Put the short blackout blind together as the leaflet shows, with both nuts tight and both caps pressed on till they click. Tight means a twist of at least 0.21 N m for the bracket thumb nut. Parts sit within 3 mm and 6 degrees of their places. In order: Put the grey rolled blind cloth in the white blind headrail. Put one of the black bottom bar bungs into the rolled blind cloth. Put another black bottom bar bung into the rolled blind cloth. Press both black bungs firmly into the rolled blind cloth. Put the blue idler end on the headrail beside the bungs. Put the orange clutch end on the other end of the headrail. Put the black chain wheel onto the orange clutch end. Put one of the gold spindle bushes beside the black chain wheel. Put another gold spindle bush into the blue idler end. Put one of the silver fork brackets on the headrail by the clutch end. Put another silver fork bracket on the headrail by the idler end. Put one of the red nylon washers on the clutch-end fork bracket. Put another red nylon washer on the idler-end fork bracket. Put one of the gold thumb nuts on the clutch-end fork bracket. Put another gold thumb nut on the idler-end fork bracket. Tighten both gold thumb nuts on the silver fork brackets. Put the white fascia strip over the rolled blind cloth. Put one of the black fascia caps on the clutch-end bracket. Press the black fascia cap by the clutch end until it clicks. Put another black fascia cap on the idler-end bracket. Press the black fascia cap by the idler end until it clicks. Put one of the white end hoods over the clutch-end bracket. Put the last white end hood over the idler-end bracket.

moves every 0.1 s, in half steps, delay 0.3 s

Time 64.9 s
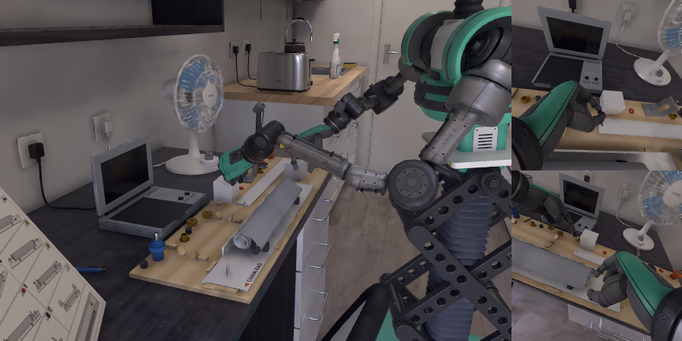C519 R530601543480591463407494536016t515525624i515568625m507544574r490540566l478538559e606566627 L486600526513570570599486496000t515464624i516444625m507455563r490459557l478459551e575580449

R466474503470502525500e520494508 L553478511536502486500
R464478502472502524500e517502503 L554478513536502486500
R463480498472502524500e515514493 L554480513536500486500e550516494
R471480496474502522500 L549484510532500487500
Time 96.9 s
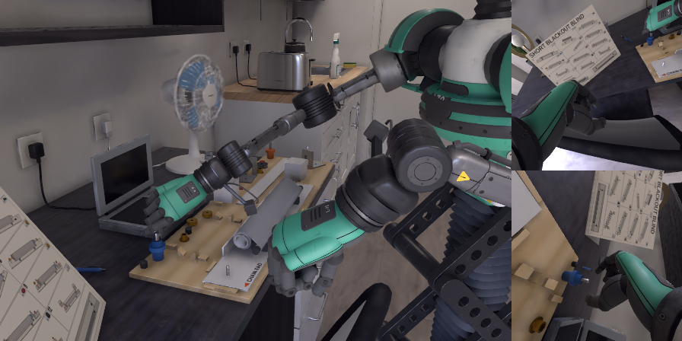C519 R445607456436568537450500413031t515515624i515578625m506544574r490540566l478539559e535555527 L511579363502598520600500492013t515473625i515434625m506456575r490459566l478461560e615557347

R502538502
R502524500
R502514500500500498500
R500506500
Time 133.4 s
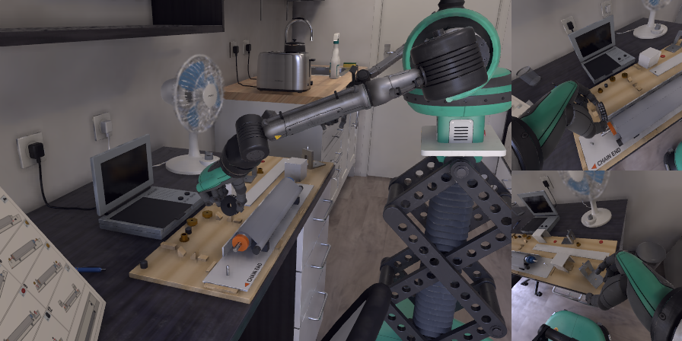C519 R565592626489570430408518533028t515517624i516577626m506544574r490541566l479539560e664508660 L483594453519592534588499453022t515479624i515429625m507456563r490458556l478458551e572519421

L509568494509488484500
L508548507506490489500
L504526509503494493500
hold
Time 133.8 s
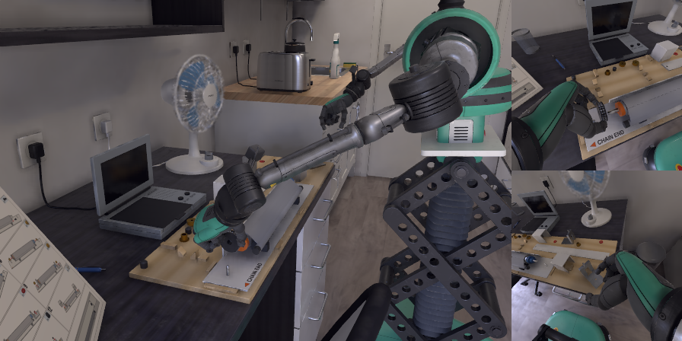C519 R565591626489570430408518533028t515517624i516577626m506544574r490541566l479539560e664508660 L484610443529584546592488464022t515479624i515429625m507456563r490458556l478458551e566532424

hold
L500498500498500500500
hold
hold
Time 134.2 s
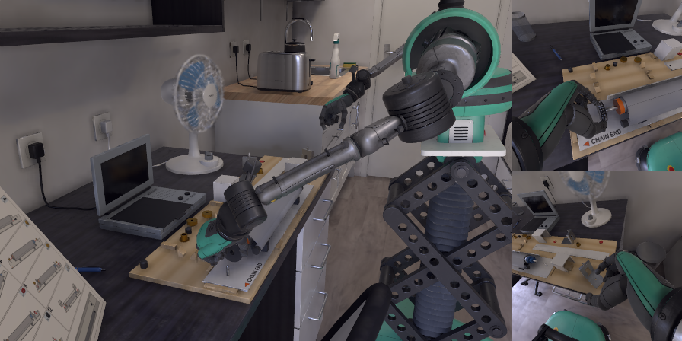C519 R565592626489570430408518533028t515517624i516577626m506544574r490541566l479539560e664508660 L485615444531582549593485467022t515479624i515429625m507456563r490458556l478458551e565537426

L500500502
L502502508498500500500
L505502515
L508502521
L509500525
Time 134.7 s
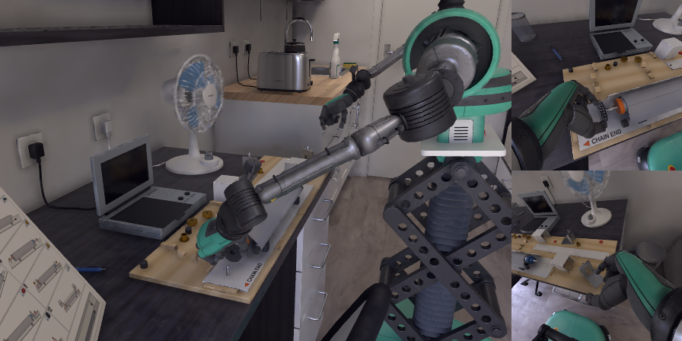C519 R565592626489570430408518533028t515517624i516577626m506544574r490541566l479539560e664508660 L485615444531582548593484467022t515479624i515429625m507456563r490458556l478458551e565536426

L510498527
L509498523
L505498515
L504498507
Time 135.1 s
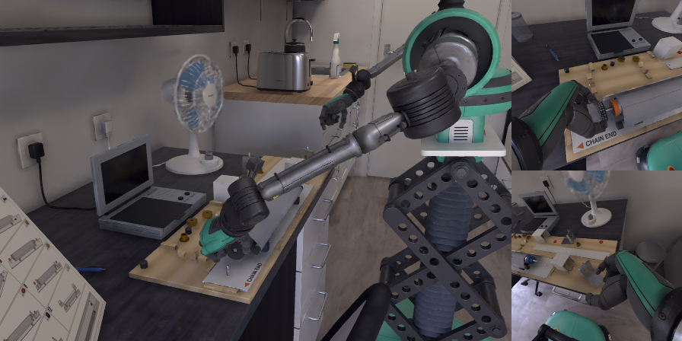C519 R565592626489570430408518533028t515517624i516577626m506544574r490541566l479539560e664508660 L486615448531582548593484467022t515479624i515429625m507456563r490458556l478458551e566534425

hold
hold
hold
hold
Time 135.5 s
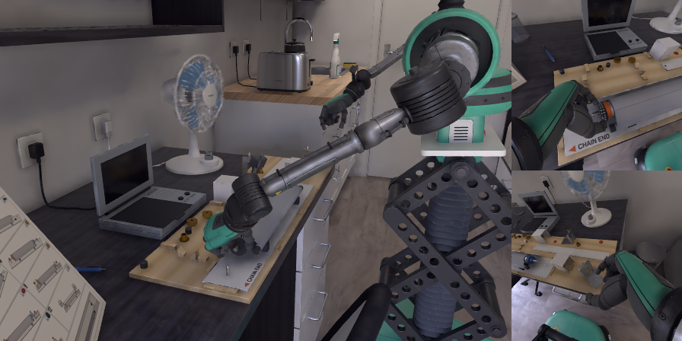C519 R565592626489570430408518533028t515517624i516577626m506544574r490541566l479539560e664508660 L487615452531582547593484467022t515479624i515429625m507456563r490458556l478458551e567532424

Lt501489498i501511498
Lt500499500i500501500
Lt500501500i500499500
Lt500501500i500499500
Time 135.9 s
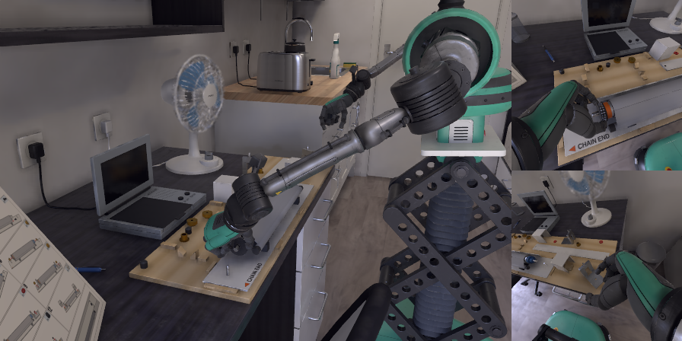C519 R565592626489570430408518533028t515517624i516577626m506544574r490541566l479539560e664508660 L487615452531582548593484467022t515479624i515429625m507456563r490458556l478458551e567532424

Lt500502500i500498500
Lt500502500i500498500
Lt500507500i500493500m500501504r500500503l500501503
Lt500506500m500501506r500501503
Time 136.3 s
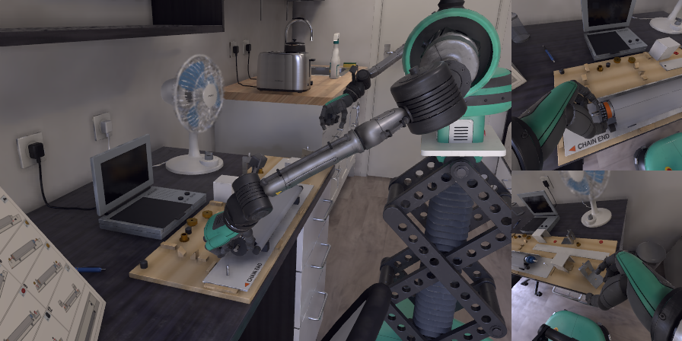C519 R565592626489570430408518533028t515517624i516577626m506544574r490541566l479539560e664508660 L487615452531582548593484467025t515481625i515426625m507456563r490458556l478458551e567532424

Lt500504500m500500506r500502507l501502506
Lm500500506l500501503
Lm500500505
Lm500500504r500500502l500500502
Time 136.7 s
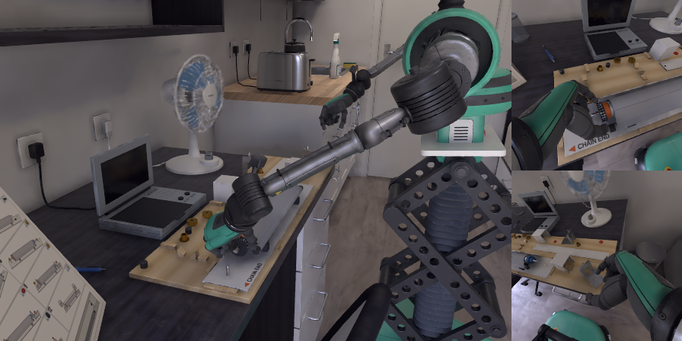C519 R565592626489570430408518533028t515517624i516577626m506544574r490541566l479539560e664508660 L487615452531582548593484467034t515487625i515420625m507457567r491459559l478459553e567532424

L498494500r500500502
L498486498
L497470496r500500502l500500502
L497454495
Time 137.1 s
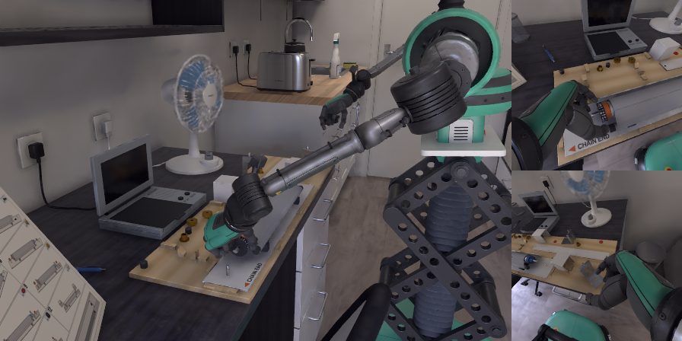C519 R565592626489570430408518533028t515517624i516577626m506544574r490541566l479539560e664508660 L487615452531582548593484467035t515487625i515419625m507456573r491460564l478460557e567532424

L495446495l501501501
L497452496
L500468498
L500484498
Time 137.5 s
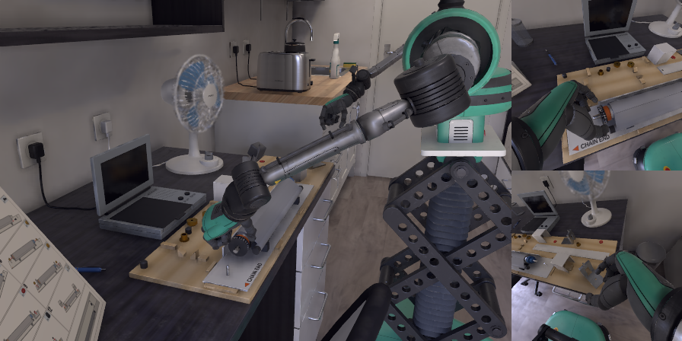C519 R565592626489570430408518533028t515517624i516577626m506544574r490541566l479539560e664508660 L486608451531582548593484467035t515487625i515419625m507456574r491460566l478460559e568529423

L500496500500502500500
hold
hold
hold
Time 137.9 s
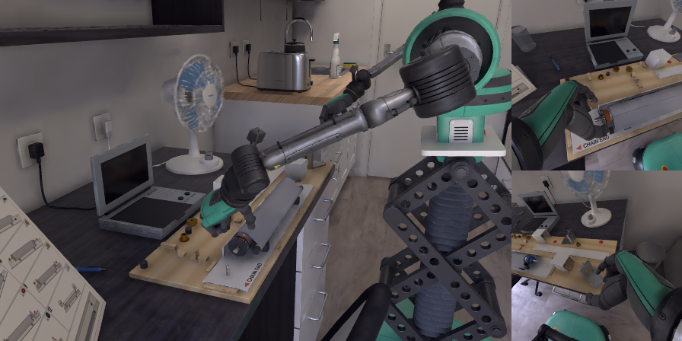C519 R565592626489570430408518533028t515517624i516577626m506544574r490541566l479539560e664508660 L486602451531582547593484467035t515487625i515419625m507456574r491460566l479461559e569525422

hold
L495500507493500504500t500496500i500504500
L491498514485500505500t500490500i500510500
L483498524476502511500t500488500i500512500
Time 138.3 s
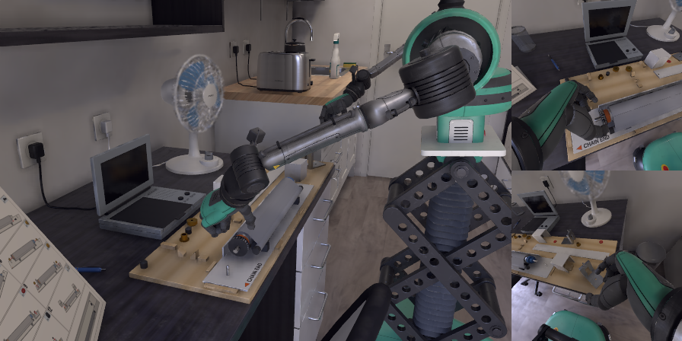C519 R565592626489570430408518533028t515517624i516577626m506544574r490541566l479539560e664508660 L486602450531583547593484466035t515487625i515419625m507456574r491460566l479461559e569526422

L480500529466502515500t501496499i501504499
L476504534463504516500t501490498i501510498m500500498r499499498l500499499
L476508534463504516500t500498500i500502500m500500501r499500500l500500501
L476512534463504516500t500496500i500505500m499500500r500500499l500499500
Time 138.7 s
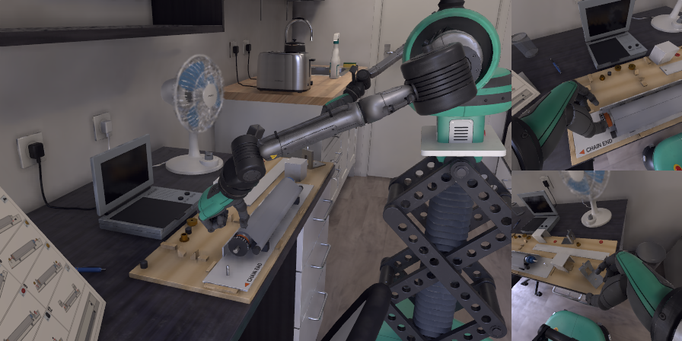C519 R565591626489570430408518533028t515517624i516577626m506544574r490541566l479539560e664508660 L484603454527589536593485467020t515478625i515429626m507456574r491460566l479461559e569524422

L476514532463504518500t499503501i499498501m500500502r500500501l500500501
L476516532463504518500t500496499i500504499m499500500
L476516530461502518500t500501500i500498500m500500501
L476516530461502516500e479528517
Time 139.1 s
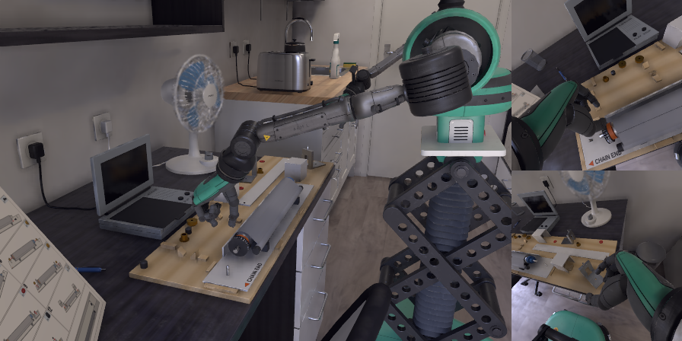C519 R565592626489570430408518533028t515517624i516577626m506544574r490541566l479539560e664508660 L478605460517598511594487468014t515474624i515434625m506456574r490460565l479461559e569525422

L478518529463504516500
L475518528463504518500
L477520527461504518500
L475518528461504518500
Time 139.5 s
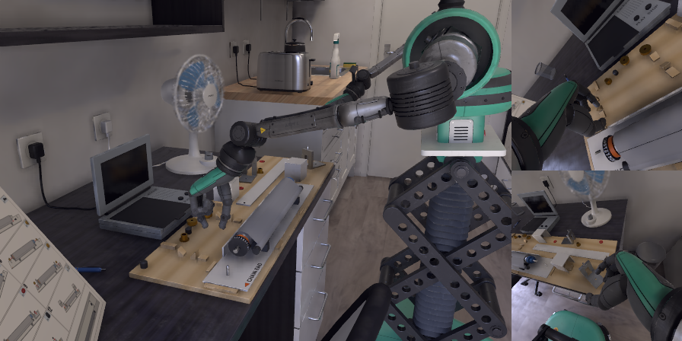C519 R565592626489570430408518533028t515517624i516577626m506544574r490541566l479539560e664508660 L473608465505599484594490469015t515474624i516432625m506457574r490460566l479461560e565531425

L476520530463504516500
L476520530463504516500
L475520528463504518500
L475520528463504518500
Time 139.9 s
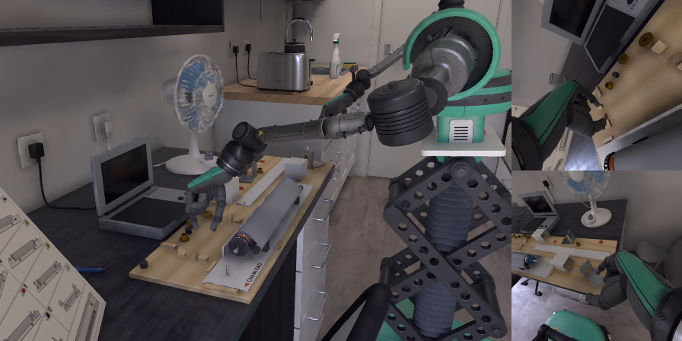C519 R565592626489570430408518533028t515517624i516577626m506544574r490541566l479539560e664507660 L467612470493591459595493468016t515475624i516432625m506456575r490460566l479461560e559540431

L473518528463504516500
L473518528461504516500
L473516526463504516500
L478514521470502514500
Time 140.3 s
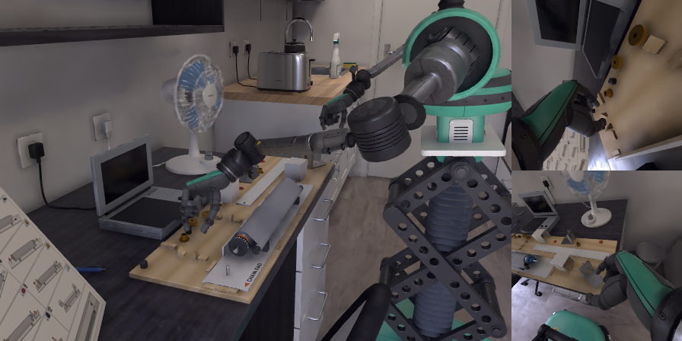C519 R565592626489570430408518533028t515517624i516577626m506544574r490541566l479539560e664507660 L462615476481576438594496467016t515475624i516432625m506456575r490460566l479461560e553549440

L484510513480502510500
L493504508489502506500
hold
hold
